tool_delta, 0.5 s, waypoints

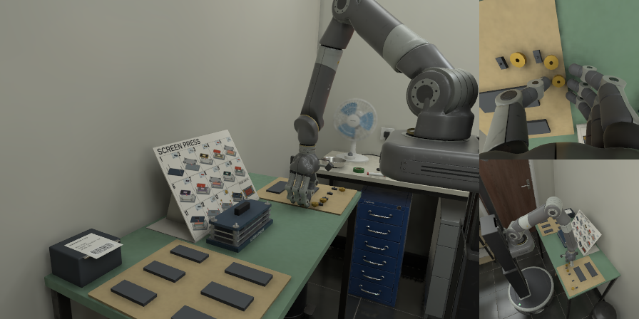R 249 447 1204, 0 100 0, -67 0 -74, 31, tips 0 -29 176, 30 26 178, 0 26 178, -30 26 178. Base. Camera 481, 0 24 97, 100 -2 0

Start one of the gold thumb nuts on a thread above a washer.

R500500505500500500498t500502500i500498500m500498500r500498500 B500500500
